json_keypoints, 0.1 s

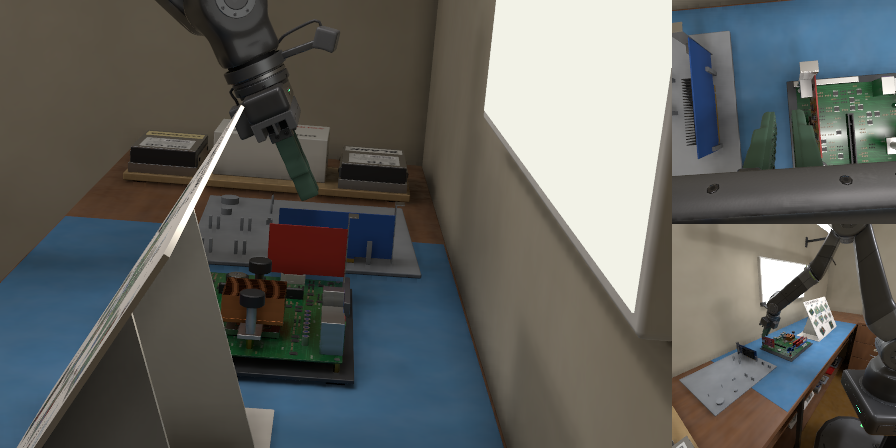R 568 -288 884, 37 -26 -89, -56 -83 1, 13. Base. Camera -111 -1315 1171, 56 79 -26, 83 -56 7
{"arm": {"points": [523.6, -256.3, 991.0, 577.5, -273.7, 883.9, 558.7, -301.3, 884.1]}, "base": [0.0, 0.0, 0.000]}

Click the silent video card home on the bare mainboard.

{"arm": {"points": [572.6, -217.6, 987.6, 625.0, -224.3, 877.1, 597.7, -265.3, 877.6]}}
